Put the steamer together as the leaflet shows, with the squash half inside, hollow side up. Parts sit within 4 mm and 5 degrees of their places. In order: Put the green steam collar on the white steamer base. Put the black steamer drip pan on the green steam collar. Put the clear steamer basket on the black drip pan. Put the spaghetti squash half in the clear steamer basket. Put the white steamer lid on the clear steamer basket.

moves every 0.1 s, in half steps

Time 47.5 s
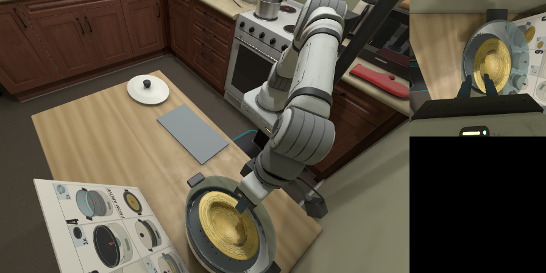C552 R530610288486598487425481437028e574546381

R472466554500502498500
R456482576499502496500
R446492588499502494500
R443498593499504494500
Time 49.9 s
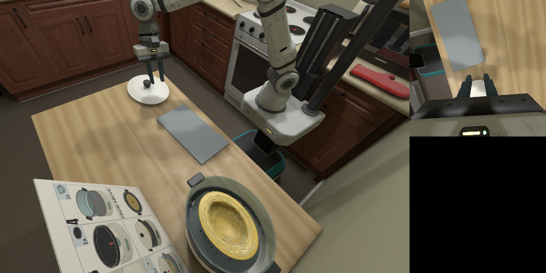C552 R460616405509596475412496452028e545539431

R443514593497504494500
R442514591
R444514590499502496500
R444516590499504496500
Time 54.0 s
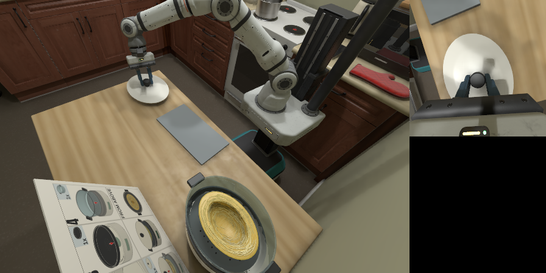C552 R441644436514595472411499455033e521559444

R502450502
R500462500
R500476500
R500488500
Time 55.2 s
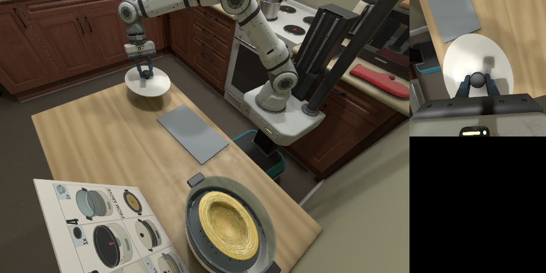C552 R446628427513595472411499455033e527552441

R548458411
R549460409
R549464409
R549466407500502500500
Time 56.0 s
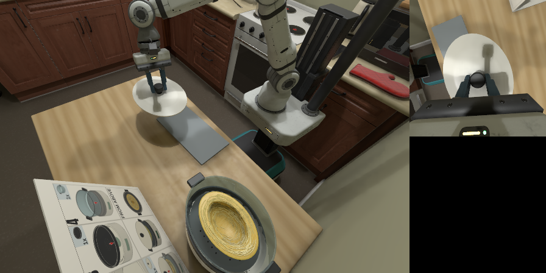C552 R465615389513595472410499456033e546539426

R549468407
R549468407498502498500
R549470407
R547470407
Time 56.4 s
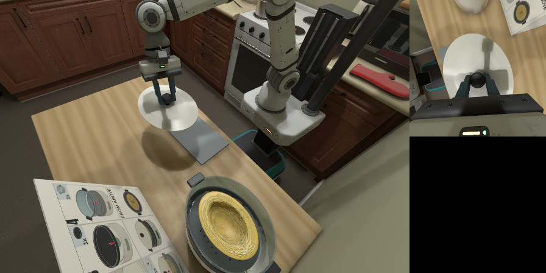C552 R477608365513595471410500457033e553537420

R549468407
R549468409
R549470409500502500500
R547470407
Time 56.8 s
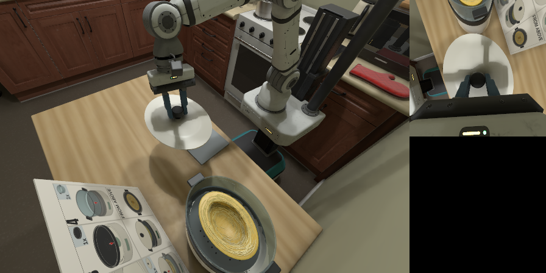C552 R487601345513595472409500458033e557536413

R547470407
R549468407
R549468407
R549468407
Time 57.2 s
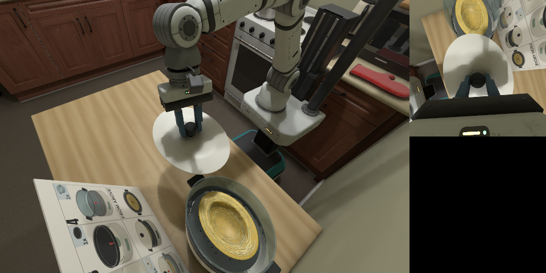C552 R497595324513595472409500458033e559538405

R549472407498502500500
R549474407
R549476407
R549482405
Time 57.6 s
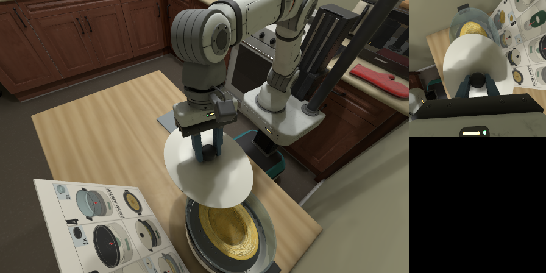C552 R507590306512595471409499459033e560543394

R551490405
R551500407
R544518414
R537536428500502500500
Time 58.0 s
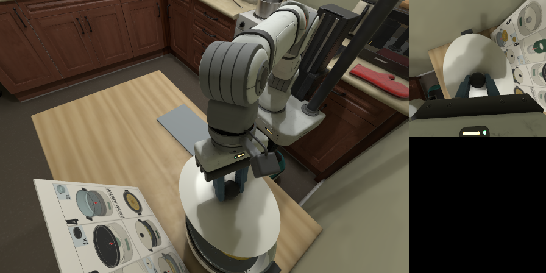C552 R518592284512595471409499459033e560552380

R523542453
R511538475
R503528493
R502516498
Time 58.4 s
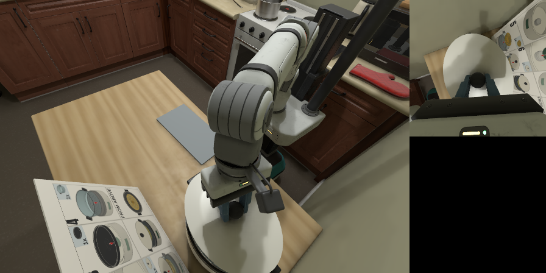C552 R520600279512595471409499459033e560556375

R500506500
hold
R498500500
hold
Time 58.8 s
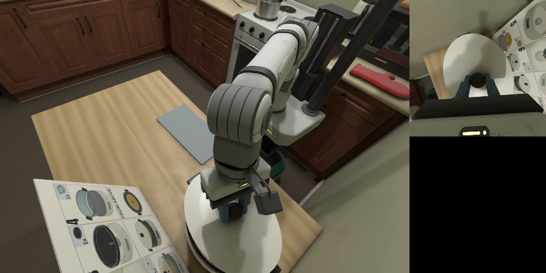C552 R520601279512595471409499459033e560556375

hold
hold
R502512502
R502522500
R500520500
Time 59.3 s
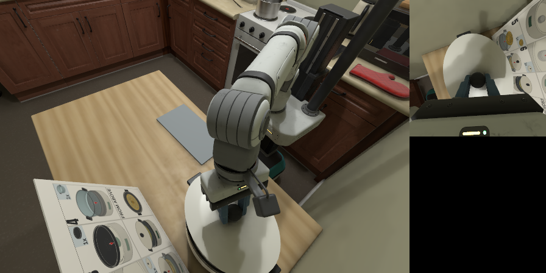C552 R520603279512595471409499459033e561556375

R500514500
R500506500
R500502500
hold
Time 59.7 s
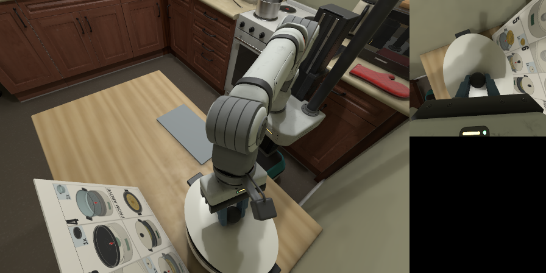C552 R520606278512595471409499459033e561556375

R500500502
hold
hold
R500500500500500500527
hold
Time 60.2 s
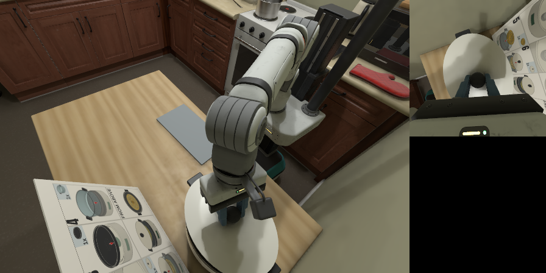C552 R520606279512595471409499459035e561556376

hold
hold
hold
hold
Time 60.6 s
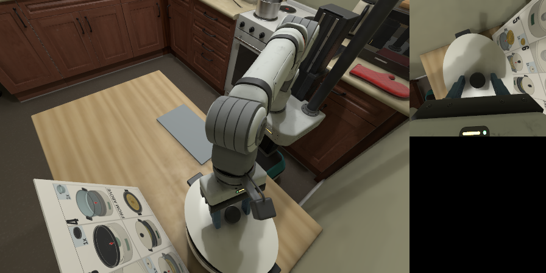C552 R520606279512595471409499459060e561556375

hold
hold
R500478502500500500540
R501456504500500500540
R504442509500500500540
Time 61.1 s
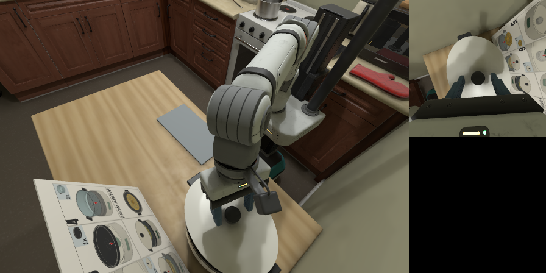C552 R520600279512595471409499459066e561556375

R510438518500500500540
R517436535500500500540
R524434552
R525436556
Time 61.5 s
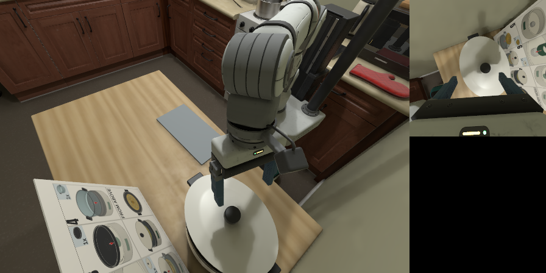C552 R524586288512595471409499459102e564549382

R524444550
R517462535
R510476522
R504490511
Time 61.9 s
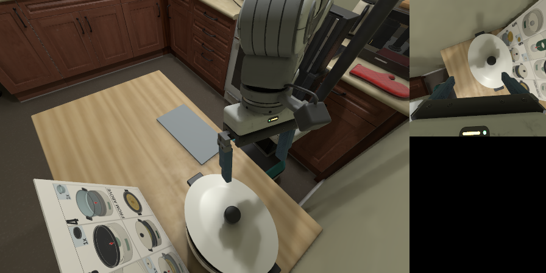C552 R528578294512595471409499459110e568543389

hold
hold
hold
R500498500
hold
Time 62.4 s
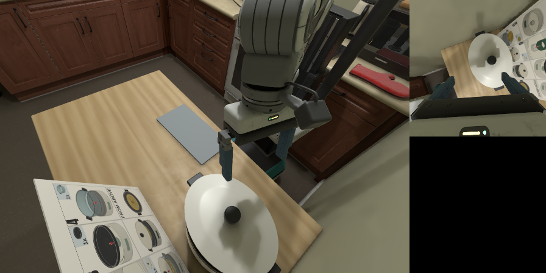C552 R528578295512595471409500459110e568542389

hold
hold
hold
hold
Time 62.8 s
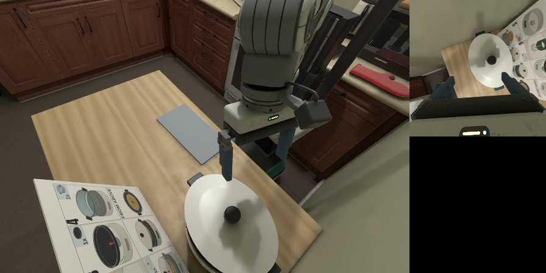C552 R528578295512595471409500459110e568542389

hold
hold
hold
hold
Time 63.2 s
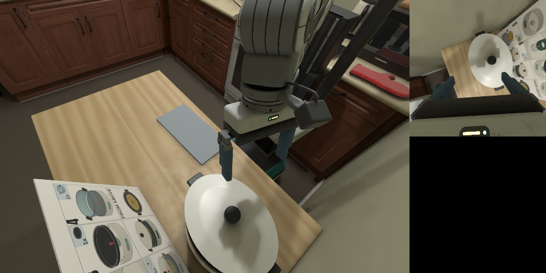C552 R528578295512595471409500459110e568542389

done
